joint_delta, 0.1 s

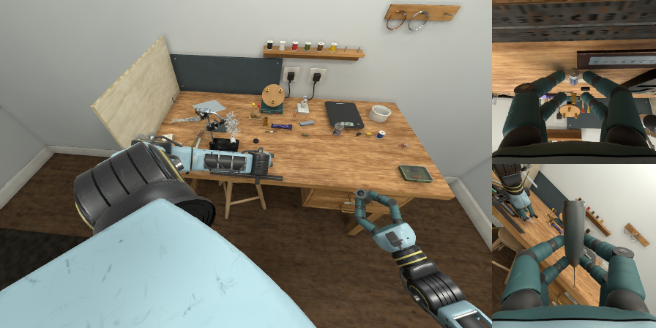R joints 57 37 -96 88 -133 -28 -118, 517 41 183, 40 92 2, 67 -31 67, 20, tips 19 -18 130, 19 18 130, -19 14 130, -19 -14 130. L joints 5 56 -36 102 1 -66 0, 483 430 27, 52 48 -71, -67 74 0, 24, tips 18 20 131, 19 -20 131, -19 -20 131, -19 20 131. Torso joints 726. Camera 101 59 659, 39 48 -79, 78 -63 0

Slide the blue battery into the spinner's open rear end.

R500500500500500500500486t500521491i500466480m501468480r500531481 L499500500500499501501499t500497500i500502500m500502500r500498500
